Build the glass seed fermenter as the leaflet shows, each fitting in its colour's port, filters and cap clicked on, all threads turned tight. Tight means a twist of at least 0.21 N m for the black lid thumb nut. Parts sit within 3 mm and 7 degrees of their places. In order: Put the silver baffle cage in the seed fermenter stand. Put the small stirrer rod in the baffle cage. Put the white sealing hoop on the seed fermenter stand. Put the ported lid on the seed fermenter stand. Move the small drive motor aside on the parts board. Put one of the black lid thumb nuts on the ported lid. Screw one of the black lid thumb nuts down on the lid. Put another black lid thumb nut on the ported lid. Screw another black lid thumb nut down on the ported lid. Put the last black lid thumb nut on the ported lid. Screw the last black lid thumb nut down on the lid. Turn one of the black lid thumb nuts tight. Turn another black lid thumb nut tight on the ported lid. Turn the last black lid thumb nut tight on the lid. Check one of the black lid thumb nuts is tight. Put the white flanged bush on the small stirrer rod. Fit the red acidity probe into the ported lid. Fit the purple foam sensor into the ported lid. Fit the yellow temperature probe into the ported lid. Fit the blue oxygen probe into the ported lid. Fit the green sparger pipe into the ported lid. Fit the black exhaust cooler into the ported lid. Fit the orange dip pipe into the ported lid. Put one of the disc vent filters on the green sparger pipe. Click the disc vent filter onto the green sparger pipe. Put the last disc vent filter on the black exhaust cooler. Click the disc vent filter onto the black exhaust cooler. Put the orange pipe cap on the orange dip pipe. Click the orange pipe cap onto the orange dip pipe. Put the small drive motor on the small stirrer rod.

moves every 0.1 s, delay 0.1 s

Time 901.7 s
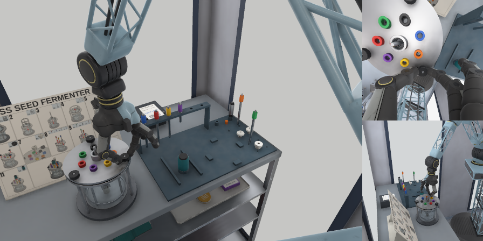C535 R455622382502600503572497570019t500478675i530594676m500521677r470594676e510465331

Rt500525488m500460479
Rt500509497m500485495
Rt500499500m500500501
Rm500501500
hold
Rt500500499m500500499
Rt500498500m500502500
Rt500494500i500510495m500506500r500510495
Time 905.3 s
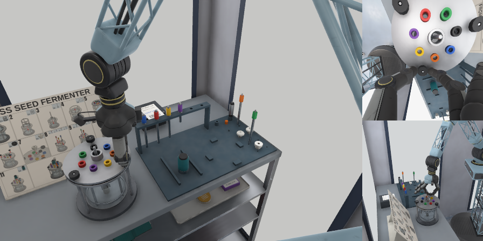C535 R455621382499600503485497599023t500476676i530625657m500522678r470625657e520465340

R500501500500515500500t500513495i500498502m500481492r500496503
R500501500500515500500t500526488i500494505m500461480r500493506e496501497
R500501500500510500500t500535481i500491507m500449468r500493506
Rt500534482i500492507r500492506
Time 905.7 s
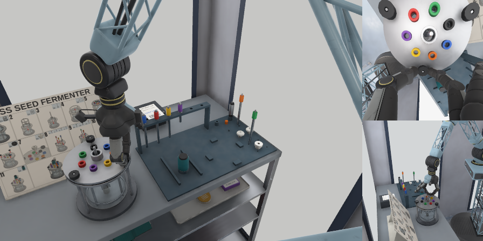C535 R455622382500600503505497600020t500478675i530621660m500521677r470620660e518465339

Ri500492506r500492506
Ri500492506r500492506
Ri500492505r500492505
Ri500492505r500492505
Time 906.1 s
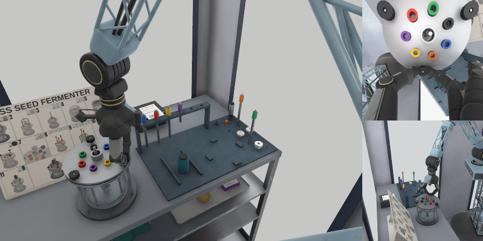C535 R455622382500600503505497600019t500479675i530612668m500521677r470612667e518465338

R500500501500503500500i500492505r500492505
R500500501500510500500i500492505r500492505
R500500501500516500500r500492504
R500500501500514500500
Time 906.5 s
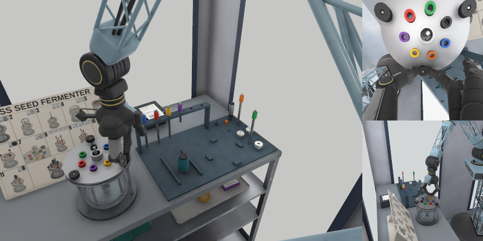C535 R455622382500600503512497599019t500479675i530602673m500521677r470602673e518465338

hold
Rr500496501
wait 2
Rt500518493m500472488r500501500
Rt500499500m500499500r500502499
Rm500500501
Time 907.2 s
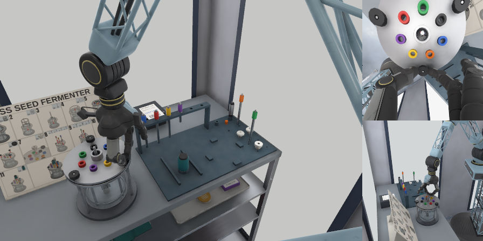C535 R455622382500600503519497598020t500478675i530600675m500522677r470594676e517465337

Rm500501500
Rt500500499r500501500
Rm500500499
Rt500496500i500502499m500504500r500502499
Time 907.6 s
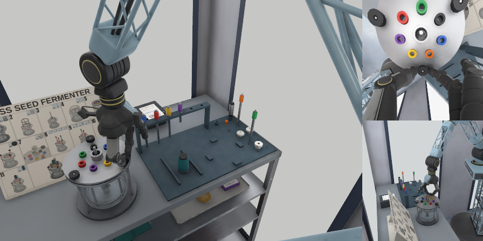C535 R455622382500600503521497598025t500475675i530600675m500524678r470597675e516465337

Rt500495501i500513492m500505500r500514493
Rt500494501i500514491r500517490
Rt500494501i500513491m500502500r500516490
Rt500494501i500511492r500514490
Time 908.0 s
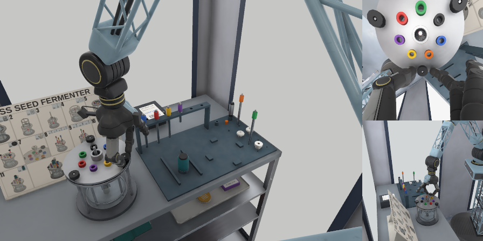C535 R455622382500600503521497598034t500471675i530613667m500529678r470612667e516465337

Rt500495501i500511491r500512491
Ri500509493r500509493
Rt500496501
Ri500504496r500502498
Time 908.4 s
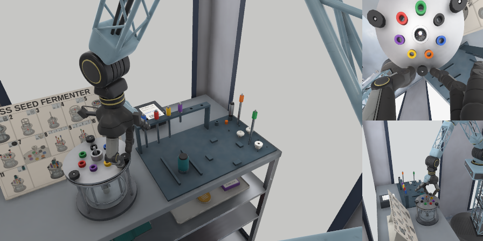C535 R455622382500600503521497598036t500469676i530622660m500529678r470623658e516465337

R500493499t500496501i500502498
R500480499
R497467498500495500500t500499500r500502498
R492463495500486500500t500502499r500503497
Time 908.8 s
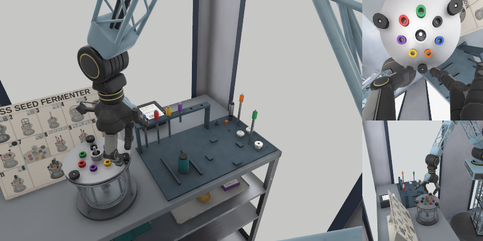C535 R455617382500600503521497598039t500466677i530625657m500529678r470622659e518464335

R483471491500473500500t500503499
R474487487500460500500
R469499484500452500500
R467504483500449500500t500501500e497512519
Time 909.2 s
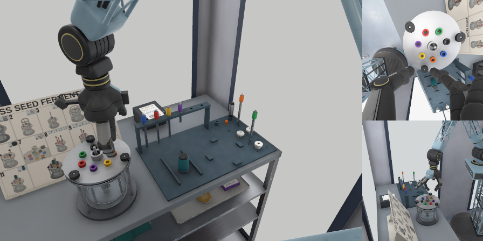C535 R445607377499600503469496595037t500468676i530625657m500529678r470622659e522461334

R467503483500449500500r500504496e497514521
R468503483500449500500
R468503483499450500500
R468503483499450501500
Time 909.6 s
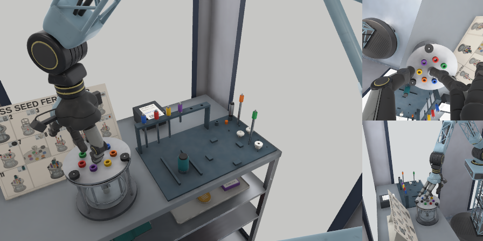C535 R434609371498600502419497558037t500469676i530625657m500529678r470622659e520466340

R473507486500458501500
R482516491500471501500
R490520494500485500500
R497518498500494500500
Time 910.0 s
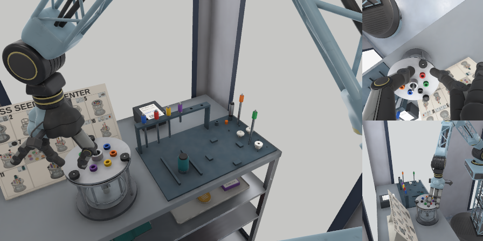C535 R424613366497600500400497509037t500469676i530625657m500529678r470622659e517473348

R500512500500499501500
R501508500
R501506500
hold
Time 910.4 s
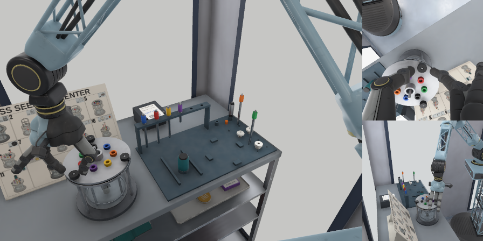C535 R423618365496600500400496507037t500469676i530625657m500529678r470622659e514476350

R501501500
R501500500
hold
hold
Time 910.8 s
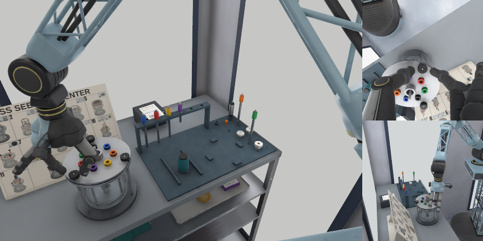C535 R424619365496600500400496507037t500469676i530625657m500529678r470622659e514476350

hold
R500502500500493500500
R500503500500486500500
R500504500500484500500
R501503500500486500500
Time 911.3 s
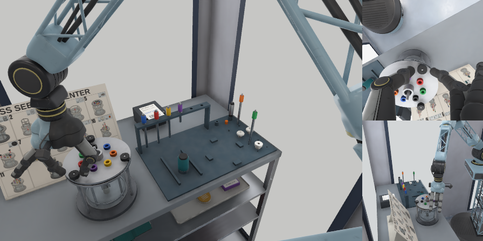C535 R424619365497600500400497495037t500469676i530625657m500529678r470622659e515478352

R501504499500489500500
R501504499500493500500
R500504500e501505506
R500502500e501504505
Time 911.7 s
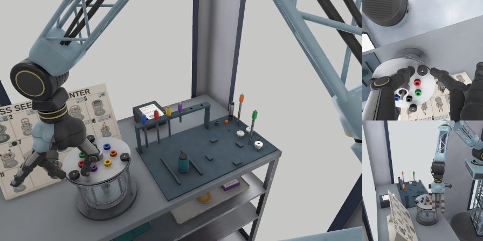C535 R424621365497600499402497482037t500469676i530625657m500529678r470622659e515479354

Re501502502
hold
hold
hold
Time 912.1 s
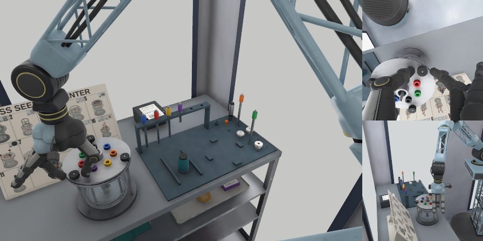C535 R424621365497600500402497481037t500469676i530625657m500529678r470622659e515480355

R501501500
R500501500
R500502500
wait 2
R500501500t500503500m500497500r500502498
R500499500t500506500m500493500
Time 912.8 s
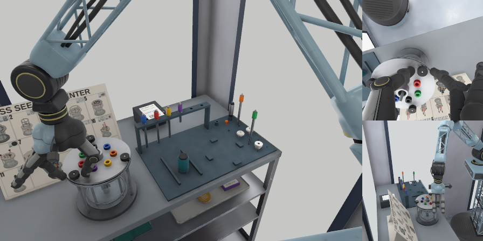C535 R424622365497600500402497481036t500469675i530625657m500528678r470622659e515480355

Rt500510500m500490500
Rt500501500m500499500r500503497
R501501500500506500500t500509497i500497503m500486495r500502498
R501502500500512500500t500521491i500493506m500467484r500499501
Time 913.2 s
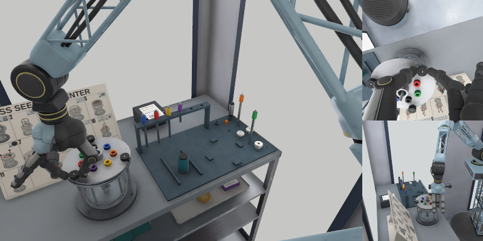C535 R424621365497600500402497481024t500475676i530625657m500522678r470621660e515480355

R500501500500516500500t500533484m500451471r500496503
R501500500500515500500t500533484i500492506m500451470r500493505
R501500500500510500500i500492506r500492506
Ri500492506r500492506
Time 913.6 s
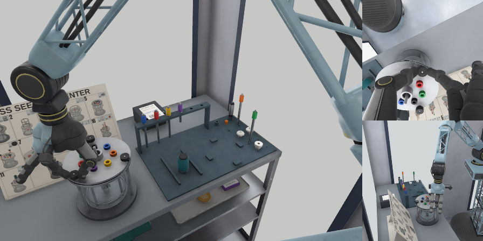C535 R424622365497600500400497502018t500478674i530617664m500520677r470615665e513479352

Ri500492505r500492505
Ri500492505r500493505
Ri500492505
Ri500492505r500495503
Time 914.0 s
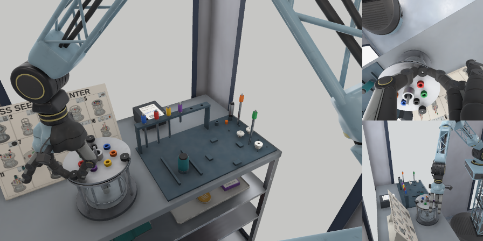C535 R424622365497600500400497503018t500478674i530608670m500520677r470607671e513479352

R500500500500501500500i500492504r500501499
R500500500500508500500
R500500500500516500500r500500499
R501500500500520500500i500496502r500497502
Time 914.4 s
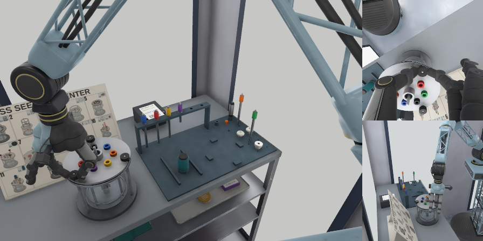C535 R424622365497600500400497507018t500478674i530599675m500520677r470606671e513478351

R501500500500520500500r500495503
R501500500500513500500r500495503
Rr500498501
hold
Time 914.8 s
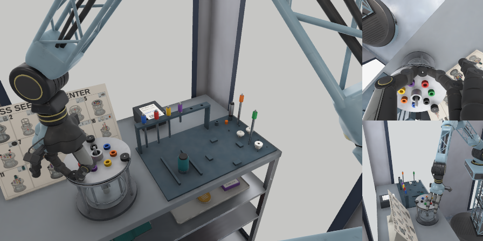C535 R424622365497600501405497532018t500478674i530595676m500520677r470601674e510476347

Rr500499500
hold
hold
R501500500500508500500r500497501
R501500500500516500500
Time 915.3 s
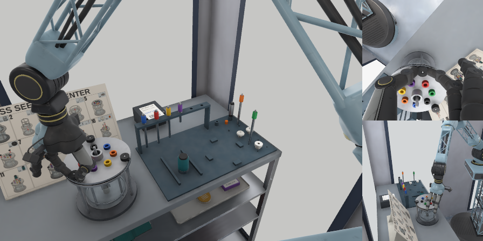C535 R424622365497600501406496533018t500478674i530595677m500520677r470600674e510476347

R501500500500521500500r500496501
R501500500500520500500
R501500500500513500500
hold
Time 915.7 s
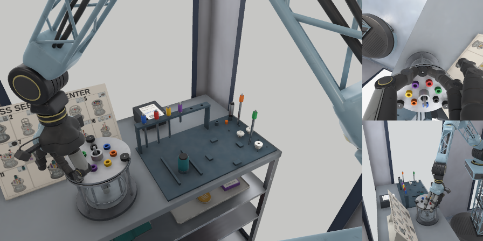C535 R423622365497600502418496557018t500478674i530595677m500520677r470595676e508475344

hold
R501500500500507500500
R501500500500512500500
R501500500500510500500
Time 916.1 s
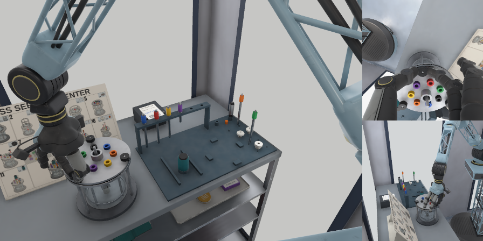C535 R423622365497600502424496565018t500478674i530595677m500520677r470595676e507474342

hold
R501500500500501500500
hold
hold
Rt500516493m500473488
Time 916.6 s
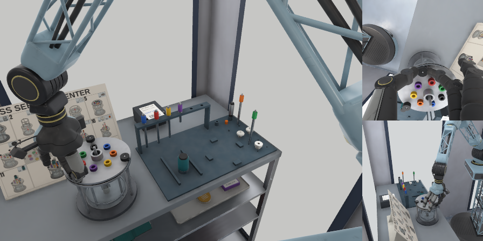C535 R424622365497600502427496568022t500477675i530595677m500522678r470595676e506474341

Rt500501500m500499500
Rt500499500m500500501
Rm500500499
Rt500499500m500499500
Rt500499500i500502499m500500499r500502499
Rt500495500i500504498m500504500r500504498
Rt500492501i500516491m500506500r500516492
Rt500490501i500522487m500507500r500520489
Rt500490501i500522486m500504500r500516490
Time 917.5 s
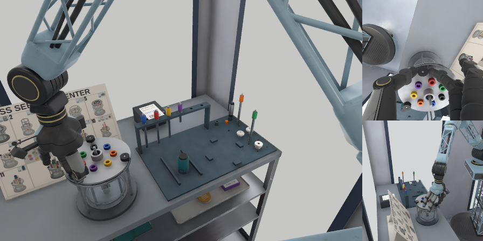C535 R424622365497600502427496568028t500474674i530599674m500526677r470600673e507474341

R500500500500494500500t500491501i500514489r500515489
R500499500500484500500t500493502i500507494r500510492
R501498500500472500500i500505496r500508494e511504516
R501498500500463500500i500503497r500504497
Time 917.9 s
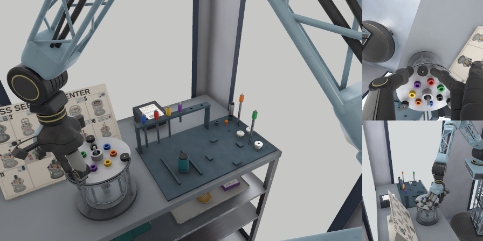C535 R424621365497600502418497557042t500464676i530619662m500529678r470622659e509475344

R501498501500460500500t500502500i500505496
R500498500500460501500t500505500i500503497
R500499500500466501500t500506499
R501499500499475500500r500501499
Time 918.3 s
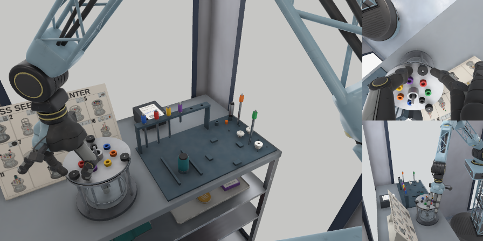C535 R424621365496600501400496505041t500465676i530624658m500529678r470624658e514478352

R500499500499484500500m500500501
R500500500500491500500
R501500500500495500500
R500500500500497500500m500499500
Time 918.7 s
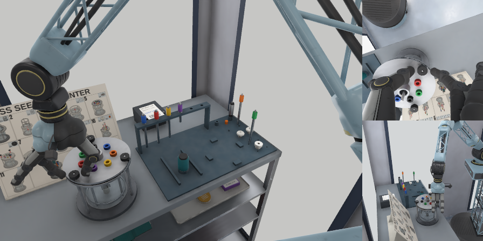C535 R424621365497600499401497483038t500468676i530624657m500530678r470623658e515479354

R500500500500498500500r500502498
hold
hold
hold
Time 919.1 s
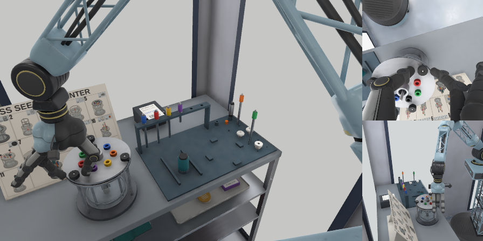C535 R424621365497600499402497481038t500468676i530624657m500529678r470623659e515479354

hold
R500501500t500503500m500496500r500502498
R500502499t500507500m500492500
Rt500510500m500490500
R500501499500501500500t500510500m500494500
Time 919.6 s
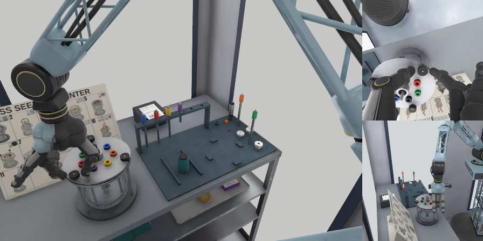C535 R424621365497600499402497481033t500470676i530624657m500526678r470622659e515480354

R501501500500506500500t500505500m500498500
R501502500500512500500t500505498i500499501m500489496r500502498
R500502500500515500500t500517492i500494505m500468485r500499501
R500502500500515500500t500529485i500493506m500452471r500496504
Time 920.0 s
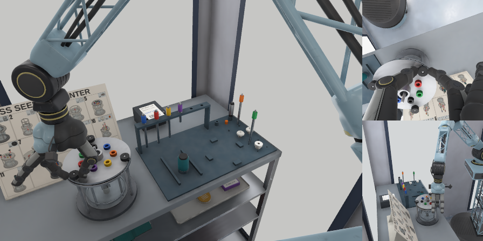C535 R424622365497600500400497492021t500477676i530624657m500522678r470622660e514479353

R500501500500510500500t500533483i500492506m500448467r500492506
Ri500492506r500491507
R500500500500501500500i500492506r500492506
Ri500492505r500492505
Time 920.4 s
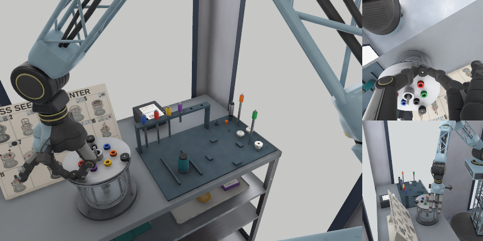C535 R424622365497600500400497503018t500478675i530615665m500520677r470614666e513478351

Ri500492505r500494504
Ri500492505r500495503
R501500500500501500500i500492505r500494503
R501500500500508500500i500492505r500495503e500500499
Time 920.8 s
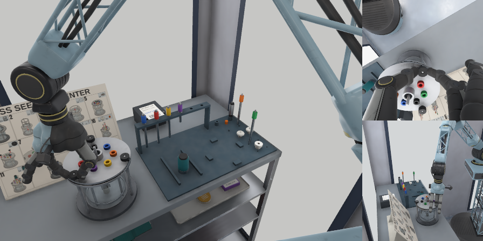C535 R424622365497600500400497503018t500478675i530607670m500520677r470607671e513478351

R501500500500515500500i500492504r500495502
R501500500500513500500r500495502
hold
Ri500497501r500495502
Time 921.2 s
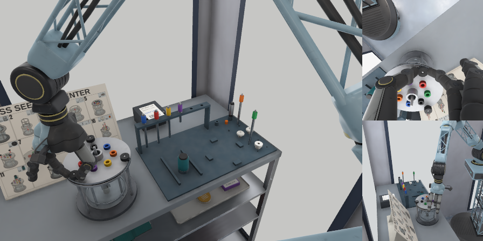C535 R424622365497600501402497517018t500479674i530597675m500520677r470600674e512477350

hold
hold
R501500500500508500500
R501500500500517500500
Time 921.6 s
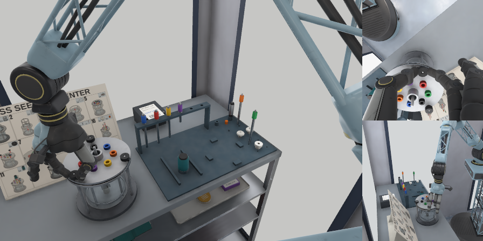C535 R424622365497600501402496518018t500479674i530594676m500520677r470596676e512477350

R501500500500521500500
R501500500500520500500
R501500500500514500500
hold
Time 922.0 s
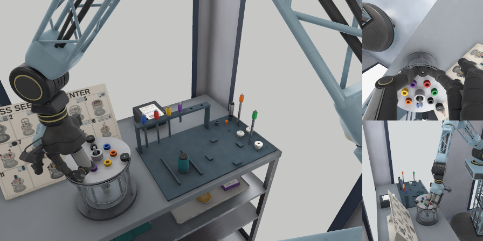C535 R424622365497600502410496544018t500479674i530594676m500520677r470595676e510476346

hold
hold
R501500500500508500500
R501500500500515500500
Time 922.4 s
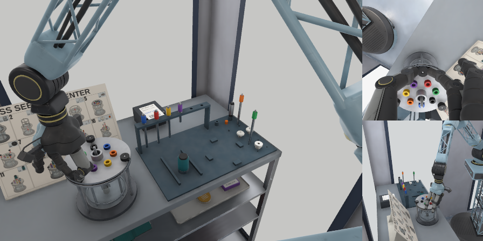C535 R424622365497600502411496546018t500479674i530594676m500520677r470595676e509475345

R501500500500519499500
R501500500500519499500
R501500500500513500500
hold
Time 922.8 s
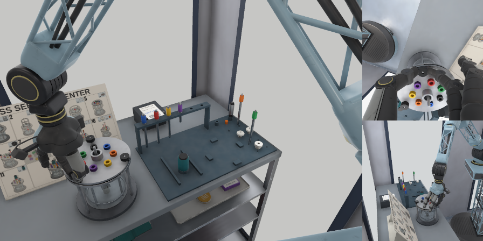C535 R423622365497600503426496567018t500479674i530594676m500520677r470595676e507474341

hold
Rt500524489m500459478
Rt500509497m500485495
Rt500499500m500500501
Rm500501500
Rt500499500
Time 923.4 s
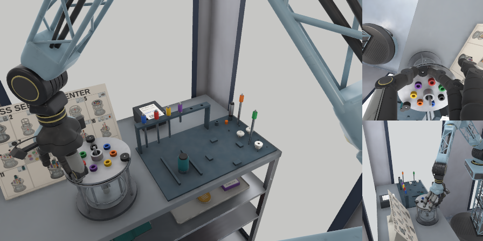C535 R424622365497600503426496567022t500477675i530594676m500522679r470595676e507474341

Rt500499500m500499499
Rt500497500m500501499
Rt500492500i500510495m500506499r500510495
Rt500490501i500519489r500519489
Rt500489501i500520489m500505500r500520488
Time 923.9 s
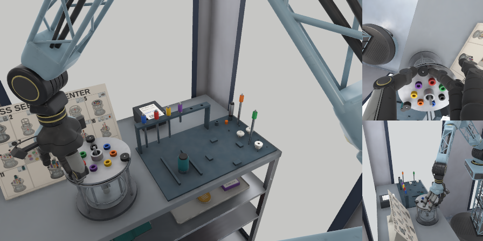C535 R424622365497600502427496568029t500474674i530599674m500526678r470600674e507474341

R501500500500499500500t500491501i500519487r500518488
R501499500500490500500t500492501i500512491m500500501r500512491
R500498500500478500500t500497501i500509493r500508493
R500497500500467500500t500503500r500505496
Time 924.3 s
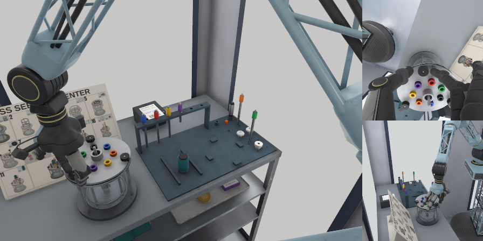C535 R424622365497600502421497561042t500464676i530620661m500530678r470621660e507474342

R500498501500460500500t500505500i500503497e515508522
R500498500500459501500
R500499501499462501500
R501499500499471500500i500505496
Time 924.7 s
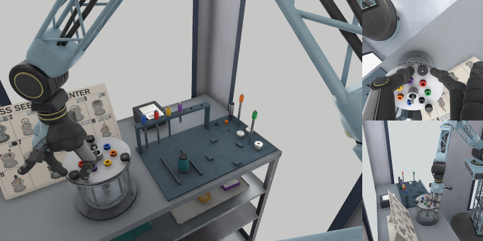C535 R424621365496600500400496505038t500468676i530620661m500529678r470625657e514478351

R500500500500480500500i500505496
R500500499500488500500
R500500499500493500500
R500499500500496500500
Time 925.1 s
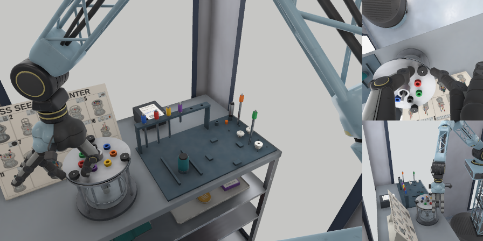C535 R424621365497600499401497484037t500468676i530624657m500529678r470625657e515479354

R501500500500497500500
hold
hold
hold
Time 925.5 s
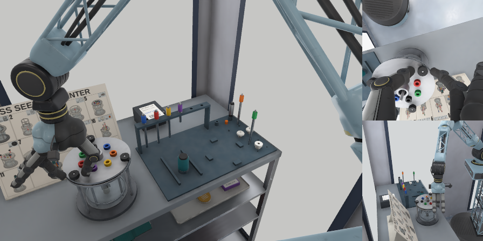C535 R424621365497600499402497481037t500468676i530625657m500529678r470625657e515480355

R500501500t500503500m500496499
R500502501t500506500m500492499
Rt500510500m500489500
R500501500500501500500t500501500m500499500
R500501500500506500500t500508498i500498502m500487496r500498501
